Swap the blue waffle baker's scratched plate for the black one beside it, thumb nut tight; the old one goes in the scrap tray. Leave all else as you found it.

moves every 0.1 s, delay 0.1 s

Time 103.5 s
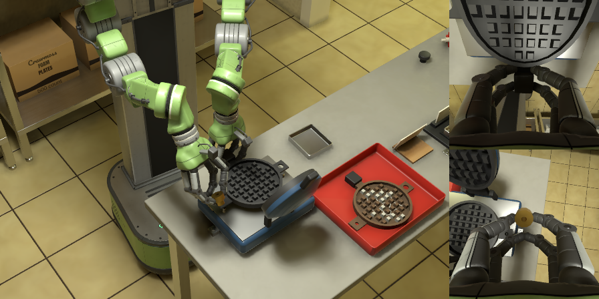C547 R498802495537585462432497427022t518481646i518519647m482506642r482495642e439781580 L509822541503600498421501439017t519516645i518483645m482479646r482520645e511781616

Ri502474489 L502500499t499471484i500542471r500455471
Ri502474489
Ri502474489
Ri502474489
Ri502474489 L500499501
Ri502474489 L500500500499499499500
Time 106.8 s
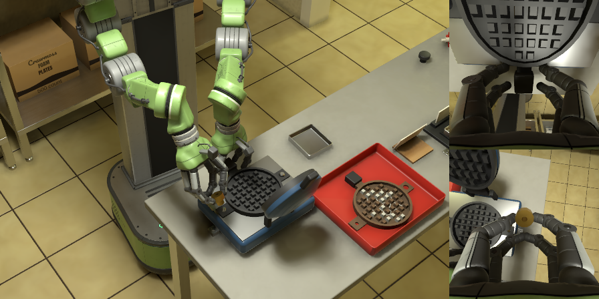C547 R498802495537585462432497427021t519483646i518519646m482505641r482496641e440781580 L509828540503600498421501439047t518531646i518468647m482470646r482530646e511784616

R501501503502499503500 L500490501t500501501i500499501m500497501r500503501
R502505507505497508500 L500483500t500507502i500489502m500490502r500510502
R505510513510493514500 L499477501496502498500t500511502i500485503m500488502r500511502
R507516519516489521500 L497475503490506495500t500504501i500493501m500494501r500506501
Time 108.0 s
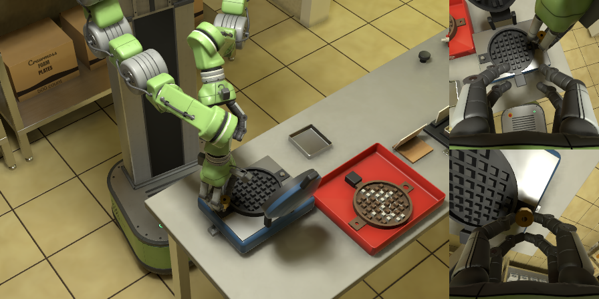C547 R501820507499600500452500412021t519483646i518519646m482505641r482496641e454768568 L506800541519580443406499467046t518531647i518469647m482469647r482532647e510790640

L500499501
hold
hold
R499500502
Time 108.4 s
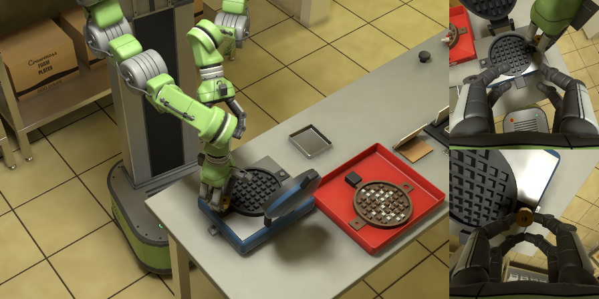C547 R501820507500600500452500412021t519483646i518519646m482505641r482496641e454768568 L505799541519578440405500469046t518531647i518469647m482469647r482532647e510791642

R499502502
R499504502i501450465
R500504501i501450465
R500504501i501450465
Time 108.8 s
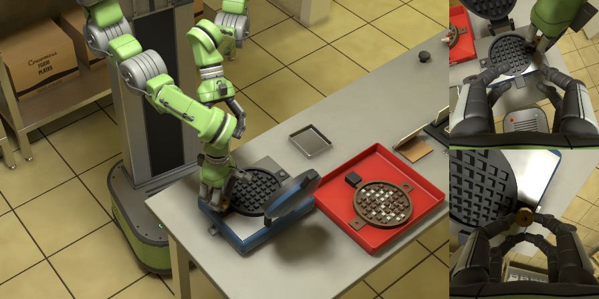C547 R501822508500600500452500412021t519483646i518519646m482505641r482496641e454769568 L505799541519578440405500469046t518531647i518469647m482469647r482532647e510791642

R500503501i501450465
R499503501i501450465
Rt499535480i501450465r500532475
Ri501450465
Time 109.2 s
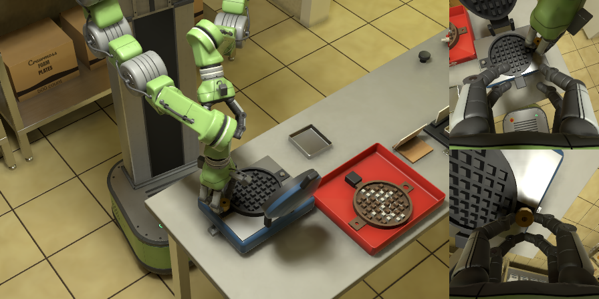C547 R501823507500600500452500412021t519483646i518519646m482505641r482496641e454770568 L505799541519578440405500469046t518531647i518469647m482469647r482532647e510791642

R500501501i501450465
Ri501450465
Rt501535480i501450465
R499501502500503500500i501450465
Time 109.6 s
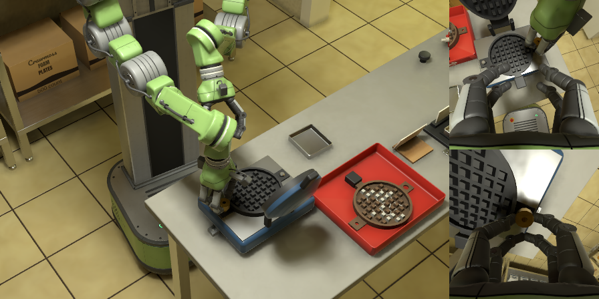C547 R501823507500600500452500413021t517483646i518519646m482505641r482496641e454770568 L505799541519578440405500469046t518531647i518469647m482469647r482532647e510791642

R501500503500515500500i501450465
R503500505500530500500
R505500506501545500500
R507501505501555500500
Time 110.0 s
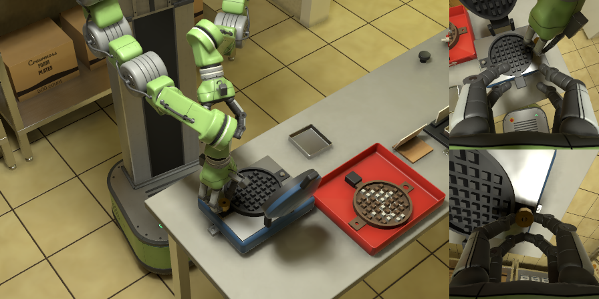C547 R501823508500600499435500424021t518483646i518519646m482505641r482496641e454771569 L505799541519578440405500469046t518531647i518469647m482469647r482532647e510791642

R509500504500560500500
R509500502500561500500
R509500500500561499500
R509500498500561499500
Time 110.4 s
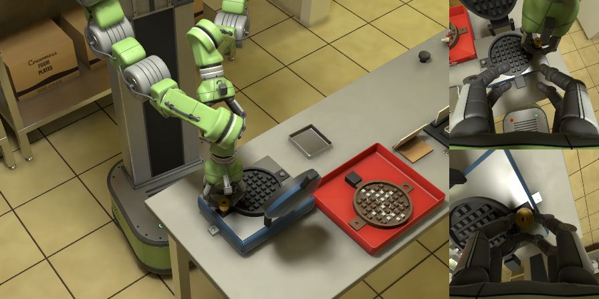C547 R505823510500600500400500506021t518482646i518519646m482505641r482496641e457775567 L505799541519578440405500469046t518531647i518469647m482469647r482532647e510791642

R508500496500561500500
R507500494501561500500
R505500493500561499500
R503500492500561499500
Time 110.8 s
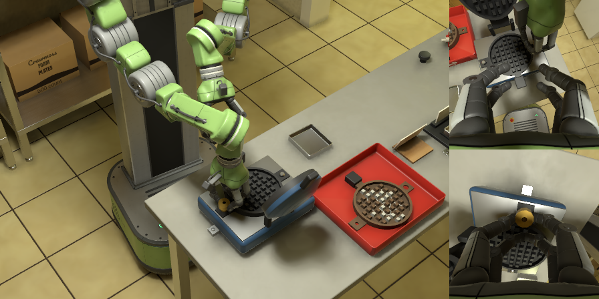C547 R509823508500600500439500580021t518483646i518519646m482505641r482496641e460777565 L505799541519578440405500469046t518531647i518469647m482469647r482532647e510791642

R501500491500560500500
R499500491500560500500
R497500492500561500500
R495500492500562499500
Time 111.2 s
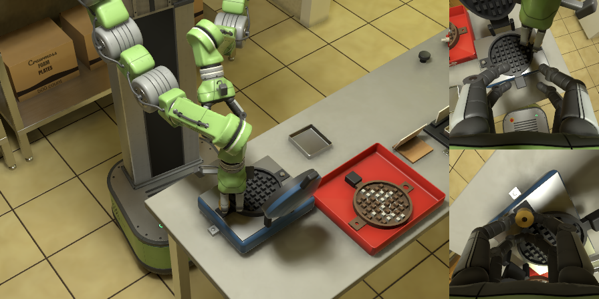C547 R509823504500600500520500598021t518483646i518519646m482505641r482496641e461778561 L505799541519578440405500469046t518531647i518469647m482469647r482532647e510791642

R493500493500561499500
R492500495500560500500
R491500497500561500500
R490500499500561500500
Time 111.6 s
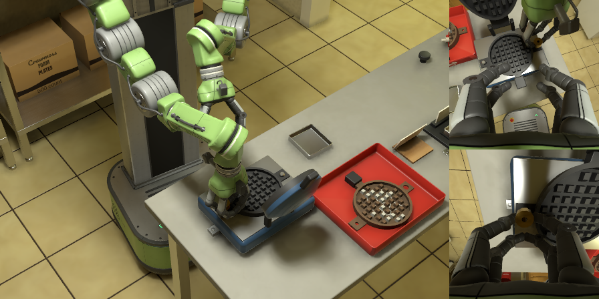C547 R507823501501600500588499548021t518483646i518519646m482505641r482496641e460780560 L505799541519578440405500469046t518531647i518469647m482469647r482532647e510791642

R489500501500561500500
R490500503500561500500
R491500505500560500500
R491500507500560500500
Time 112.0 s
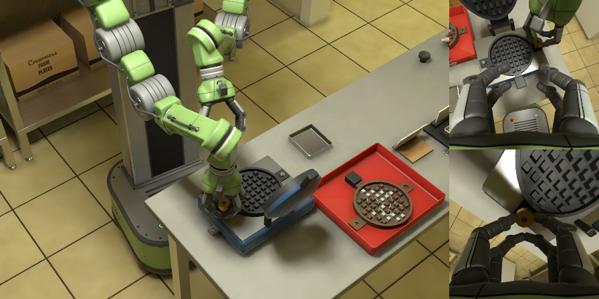C547 R503823501501600499593499464021t518483646i518519646m482505641r482496641e458784561 L505799541519578440405500469046t518531647i518469647m482469647r482532647e510791642

R493500508500561500500
R494500509500561500500
R496500510501560500500
R498500510501559500500
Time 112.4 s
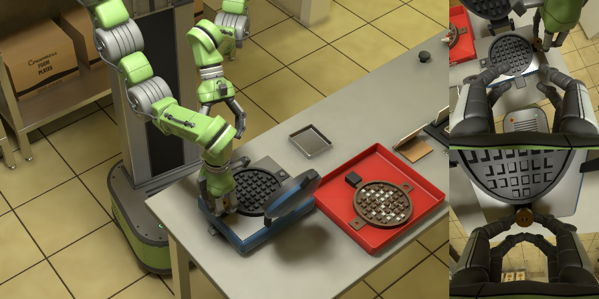C547 R500823504500600499534499406021t518483646i518519646m482505641r482496641e457787563 L505799541519578440405500469046t518531647i518469647m482469647r482532647e510791642

R500500509500550500500
R501500507500538500500
R501500505500521500500
hold
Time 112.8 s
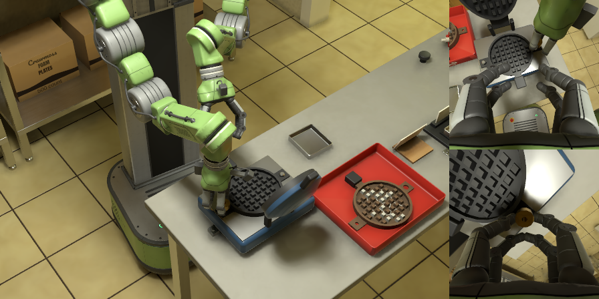C547 R500823506500600499475499403021t518483646i518519646m482505641r482496641e456788564 L505799541519578440405500469046t518531647i518469647m482469647r482532647e510791642

hold
hold
R500499501500500500500
hold
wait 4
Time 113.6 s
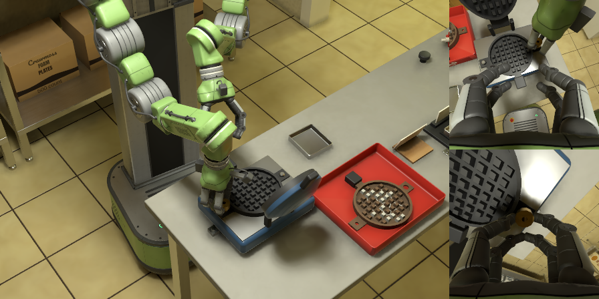C547 R500823507500600499468499405021t518483646i518519646m482505641r482496641e457789564 L505799541519578440405500469046t518531647i518469647m482469647r482532647e510791642

Rm500469477r500531475
Rt500534481
Rt500525488i500461478m500478485r500522484
R499500501500498500500t500508497i500487496m500495496r500505496
R499500500500493500500t500499500i500500501m500504500r500496500
R499500498501480500500t500499500i500501500m500505501r500495501
R499500496500467501500t500499500i500501500m500505501r500495501
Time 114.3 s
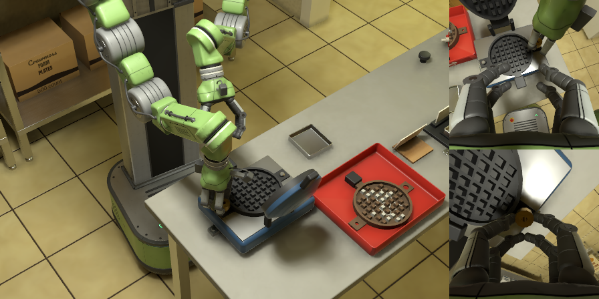C547 R500823506500600500480500402025t518480646i518522647m482508641r482492641e457788564 L505799541519578440405500469046t518531647i518469647m482469647r482532647e510791642

R499500493500453501500t500498500i500501500
R501499492500444500500t500495500i500504499m500509502r500491502
R503499492500440500500t500494500m500511503r500488503
R504499493500439500500t500496500m500511504r500488504
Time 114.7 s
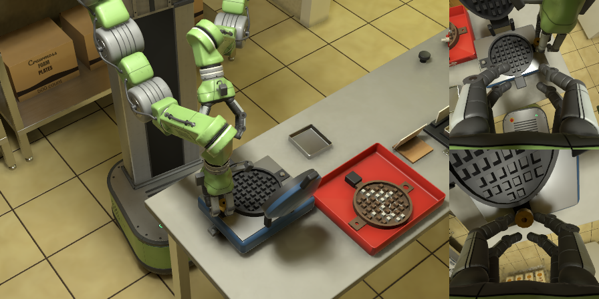C547 R501824503500600500551500414033t518476646i518525647m482516643r482484643e457786562 L505799541519578440405500469046t518531647i518469647m482469647r482532647e510791642

R506498494500439500500t501500500i500499500m500508503r500491503
R507498496500439500500i500499500m500505502
R509498498499440499500t500501500
R509499500500440499500
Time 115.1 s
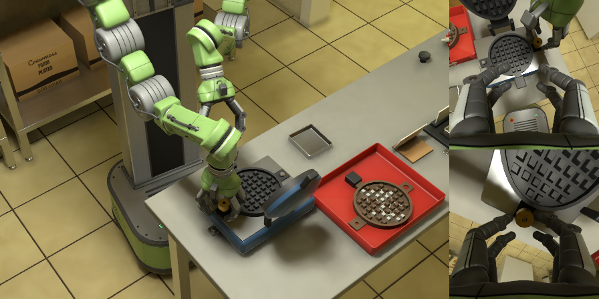C547 R504823501500600500598500483034t519475646i518525646m482524646r482476646e459782560 L505799541519578440405500469046t518531647i518469647m482469647r482532647e510791642

R509499502500439500500
R509499504499439500500
R508499506499439500500
R506499507500439500500
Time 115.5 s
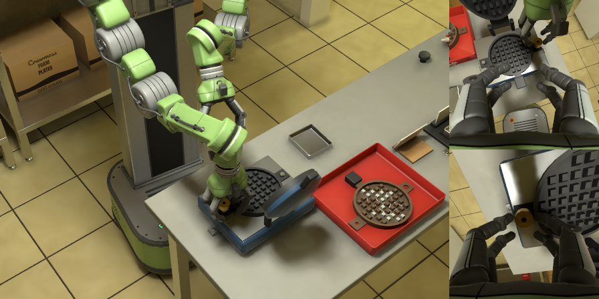C547 R507823502500600500577500563034t518475646i518525646m482525646r482476646e461780560 L505799541519578440405500469046t518531647i518469647m482469647r482532647e510791642

R504499509500439500500
R503499509500439500500
R501499510499439500500
R499498510499439500500
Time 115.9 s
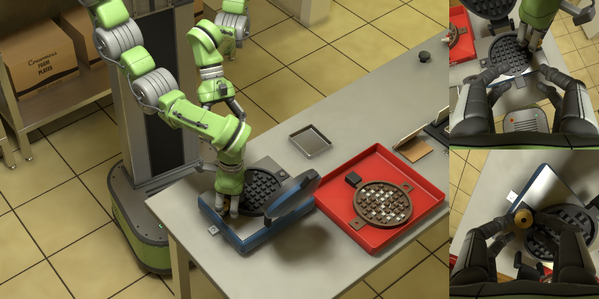C547 R509823505500600500502500600034t518475646i518525646m482525646r482476646e461778563 L505799541519578440405500469046t518531647i518469647m482469647r482532647e510791642

R497499510500439500500
R496499509500439500500
R494499508500439500500
R492499506500439500500
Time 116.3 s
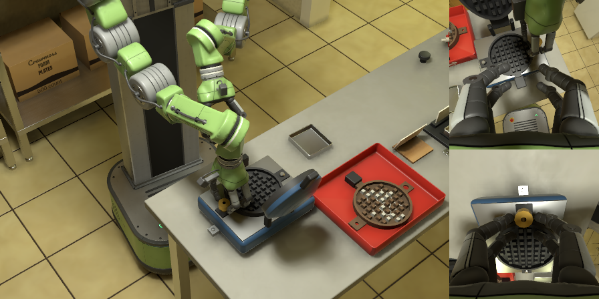C547 R508823508500600500425500566034t518475646i518525646m482525646r482476646e458777566 L505799541519578440405500469046t518531647i518469647m482469647r482532647e510791642

R491499504500439500500
R491500503500440500500
R490499501499439500500
R490499499499439500500
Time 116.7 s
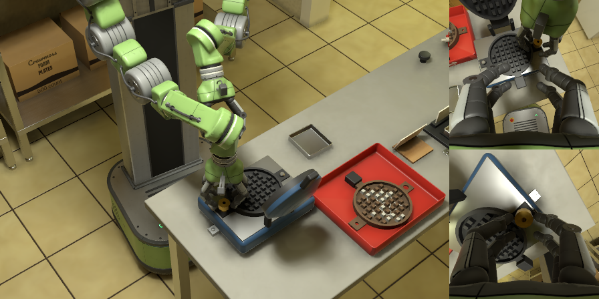C547 R504823509500600500401500486034t518475646i518525646m482525646r482476646e456774568 L505799541519578440405500469046t518531647i518469647m482469647r482532647e510791642

R491499497500439500500
R493499496500442501500
R495499496500451500500
R496499496500463500500
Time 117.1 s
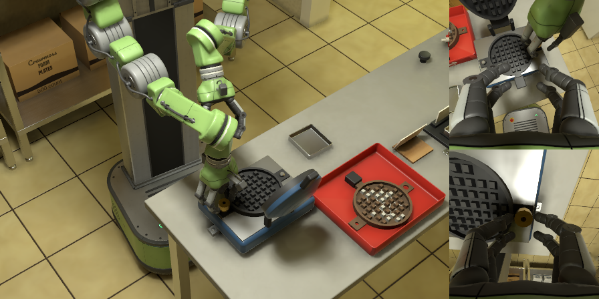C547 R501823508500600500441500419034t518475646i518525646m482525646r482476646e454771568 L505799541519578440405500469046t518531647i518469647m482469647r482532647e510791642

R498499498500480500500
hold
hold
hold
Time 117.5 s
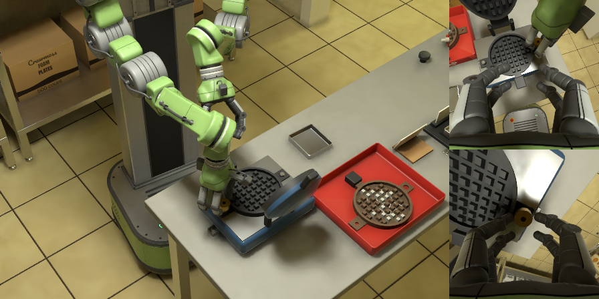C547 R501823507500600500456500410034t518475646i518525646m482525646r482476646e454770567 L505799541519578440405500469046t518531647i518469647m482469647r482532647e510791642

R500499502500502500500t500506500i500494500m500494500r500505500
R500499502500506500500t500511500i500489500m500489500r500511500
R501500503500518500500t500511500i500489500m500488500r500511500
R502500504499531500500t500505498i500491497m500492497r500508497
R504500506500546500500t500519490i500472486m500477487r500523487
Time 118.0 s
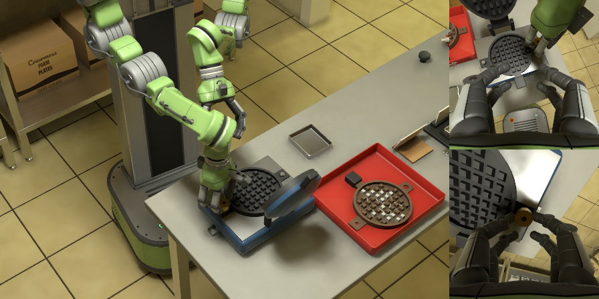C547 R501823508500600500442500419024t518480648i518520648m482515646r482485646e454771568 L505799541519578440405500469046t518531647i518469647m482469647r482532647e510791642

R506500506500556500500t500531481i500457472m500465475r500536475
R508500504500560500500t500534480i500455469m500467476r500534476
R508499503500561500500t501536479i500453468m500469478r500531478
R508498501500561499500t501535480m500469479r500530479
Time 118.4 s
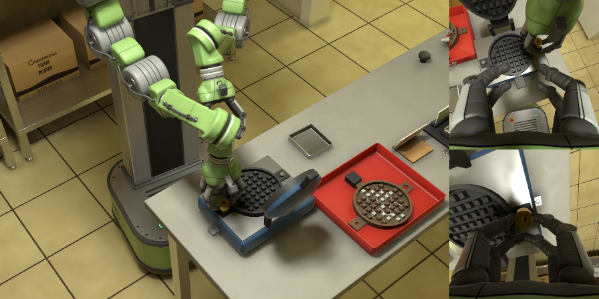C547 R504823509500600500402500483021t518481646i518519646m482505640r482495640e456775568 L505799541519578440405500469046t518531647i518469647m482469647r482532647e510791642

R508499499500562499500
R507499497500562500500
R506499495500562500500
R505499494500562500500
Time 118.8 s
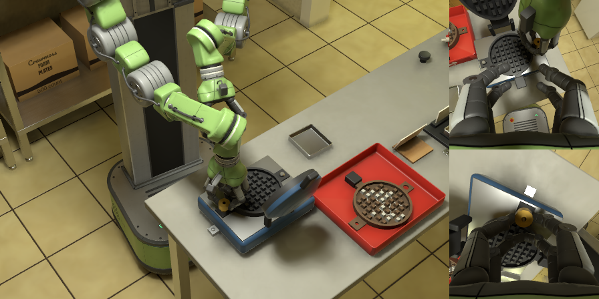C547 R508823508500600500423500564021t519481646i518518646m482504640r482495640e459777566 L505799541519578440405500469046t518531647i518469647m482469647r482532647e510791642

R503498493499562500500
R501498493500561500500
R499499492500562500500
R497499492500562500500 L499499501
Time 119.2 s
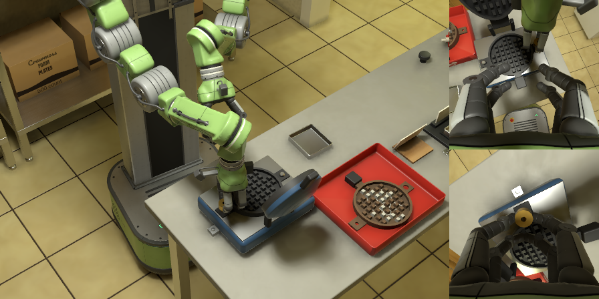C547 R509823505500600500499500600021t519481646i518518646m482504640r482495640e461779562 L506799541519578440405500469046t518531647i518469647m482469647r482532647e510791642

R495498493500562500500
R494498494500562500500
R493499495500561500500
R491499497500561500500
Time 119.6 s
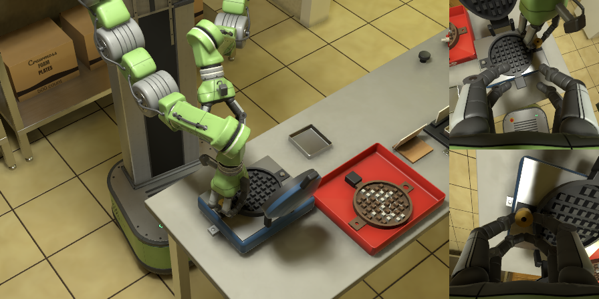C547 R508823501500600500576500565021t519482646i518519646m482504640r482495640e461780560 L505799541519578440405500469046t518531647i518469647m482469647r482532647e510791642

R490498499500562500500
R490499501500562500500
R491499503500561500500
R491498505500561500500
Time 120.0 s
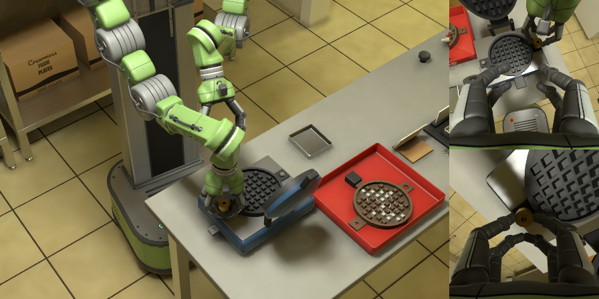C547 R504823500500600499599500484021t519482646i518519646m482504640r482495640e459783560 L505799541519578440405500469046t518531647i518469647m482469647r482532647e510791642

R492499506500561500500
R493499508500561499500
R495499509500561499500
R497499510501561500500
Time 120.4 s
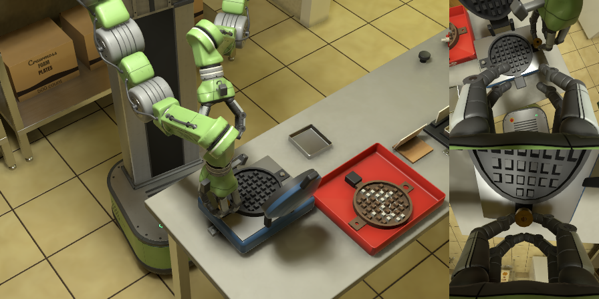C547 R501823503500600499552499415021t519482646i518519646m482504640r482495640e457786562 L505799541519578440405500469046t518531647i518469647m482469647r482532647e510791642

R498498510501560500500
R500499508500551500500
R501498507500539500500
R500498504500521500500
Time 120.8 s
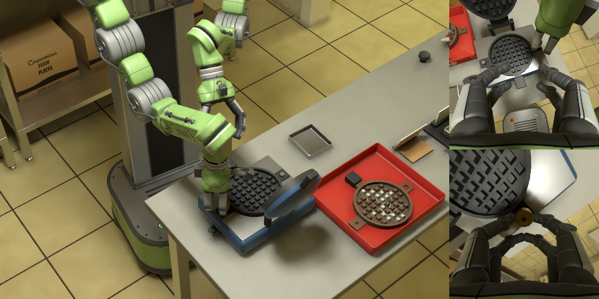C547 R500823506500600500477500403021t519482646i518519646m482504640r482495640e457788564 L505799541519578440405500469046t518531647i518469647m482469647r482532647e510791642

R500499501500508500500
hold
hold
R500498500500498500500t499527487i501462479m500476485r500524485
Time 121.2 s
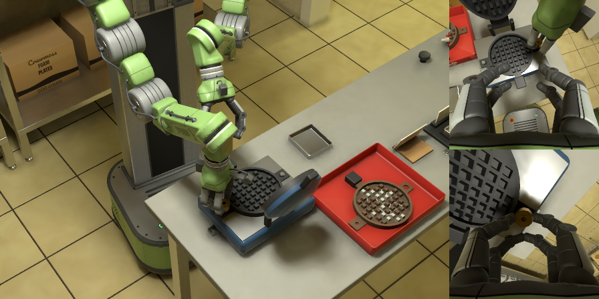C547 R500823507500600500465500406021t519482646i518519646m482504640r482495640e457788564 L505799541519578440405500469046t518531647i518469647m482469647r482532647e510791642

R499498500500494500500t500510497i500485495m500491496r500509496
R499499498500482499500t500499500i500500501m500500501r500500501
R499499496500468499500i500501500m500501500r500499500
R500499494499454500500t500499499i500501499m500501499r500499499
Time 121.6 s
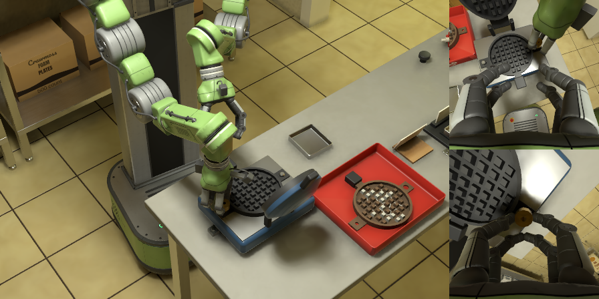C547 R500823506500600500481500402024t519479646i518520647m482506642r482493642e457788563 L505799541519578440405500469046t518531647i518469647m482469647r482532647e510791642

R501499493499445500500t500499499i500502499m500501499r500499499
R502500493500440500500t500497500i500503500m500503500r500497500
R504499493500439500500t500497500i500503500r500498500
R506499495499439500500i500501500m500503500r500497500
